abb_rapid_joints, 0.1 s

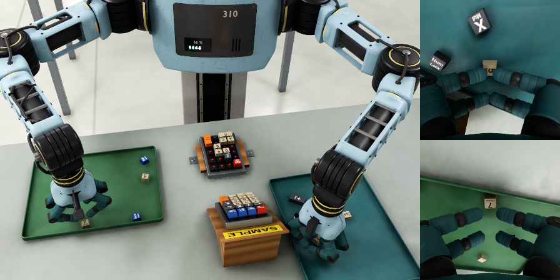R joints 85 54 -89 92 88 -90 105, 498 -284 24, -7 -3 -100, 39 -92 0, 14, tips 19 -15 109, 19 15 109, -19 15 109, -19 -15 109. L joints 85 39 -93 78 -92 79 85, 564 207 5, 5 -5 -100, 70 71 0, 6, tips 19 11 109, 19 -11 109, -19 -7 106, -19 7 107. Torso joints 656. Base. Camera 1044 -3 781, -72 -1 -70, -1 100 0
T_ROB_R: MoveAbsJ [84.6,53.8,-89.5,91.6,87.7,-90.4,104.9], vmax, fine, tool0;
T_ROB_R: g_MoveTo 14.1;
T_ROB_R: Set_thumb [18.6,-15.3,109.2];
T_ROB_R: Set_index [18.6,15.0,109.1];
T_ROB_R: Set_middle [-18.6,15.1,109.0];
T_ROB_R: Set_ring [-18.6,-14.7,109.2];
T_ROB_L: MoveAbsJ [85.4,39.2,-93.4,78.4,-91.9,79.1,85.0], vmax, fine, tool0;
T_ROB_L: g_MoveTo 5.7;
T_ROB_L: Set_thumb [18.6,10.7,108.6];
T_ROB_L: Set_index [18.6,-11.2,108.6];
T_ROB_L: Set_middle [-18.6,-7.4,106.5];
T_ROB_L: Set_ring [-18.6,7.2,106.6];
Set_torso [655.9];
Set_base [0.0,0.0,0.0];

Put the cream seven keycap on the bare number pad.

T_ROB_R: MoveAbsJ [84.6,53.9,-89.5,91.7,87.7,-90.4,104.9], vmax, fine, tool0;
T_ROB_R: g_MoveTo 14.5;
T_ROB_R: Set_thumb [18.5,-15.0,108.6];
T_ROB_R: Set_index [18.6,15.3,109.3];
T_ROB_R: Set_middle [-18.6,15.2,109.0];
T_ROB_R: Set_ring [-18.6,-14.2,108.6];
T_ROB_L: MoveAbsJ [86.1,39.7,-93.1,79.3,-91.7,79.8,85.3], vmax, fine, tool0;
T_ROB_L: g_MoveTo 0.0;
T_ROB_L: Set_thumb [18.6,5.7,105.6];
T_ROB_L: Set_index [18.6,-4.2,104.6];
T_ROB_L: Set_middle [-18.6,-4.4,104.5];
T_ROB_L: Set_ring [-18.6,4.2,104.6];
Set_base [0.1,0.0,0.0];
